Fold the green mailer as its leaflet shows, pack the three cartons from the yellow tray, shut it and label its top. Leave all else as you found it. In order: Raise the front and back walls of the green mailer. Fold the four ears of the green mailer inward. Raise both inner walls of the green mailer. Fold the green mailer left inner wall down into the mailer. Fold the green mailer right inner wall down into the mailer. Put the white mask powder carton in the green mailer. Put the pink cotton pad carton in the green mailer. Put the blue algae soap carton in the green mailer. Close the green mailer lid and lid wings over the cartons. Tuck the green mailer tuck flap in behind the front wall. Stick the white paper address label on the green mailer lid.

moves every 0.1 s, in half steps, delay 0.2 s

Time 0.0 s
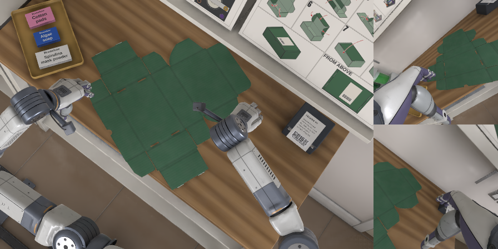C570 R559825366500600500561500579096t515488623i521606624m504606625r487607622l472604602e588794277 L447826376500600500439500421096t515512623i521394624m504394625r487393622l472396602e381838333

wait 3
Re502496501 Le496496494
R500502500e504492500 L500502500e495494491
Re506490501 Le492492488
Re506488501 Le492490488
Re508486501 Le491486485
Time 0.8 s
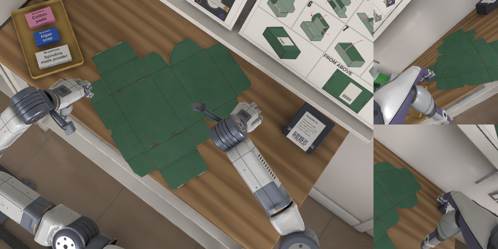C570 R559825366500600500561500579096t515488623i521606624m504606625r487607622l472604602e589792277 L447826376500600500439500421096t515512623i521394624m504394625r487393622l472396602e380836332

Re508484501 Le490486482
Re508482501 Le491484481
Re508480501 Le489482480
Re510480502 Le490478478
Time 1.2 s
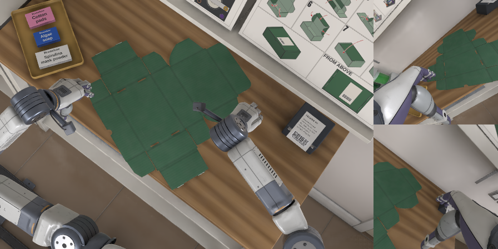C570 R559825366500600500561500579096t515488623i521606624m504606625r487607622l472604602e590789277 L447826377500600500439500421096t515512623i521394624m504394625r487393622l472396602e378833328

Re509478504 Le489476475
Re509476504 L500502500e490474474
Re509476504 Le490472474
Re507476503 Le490472474
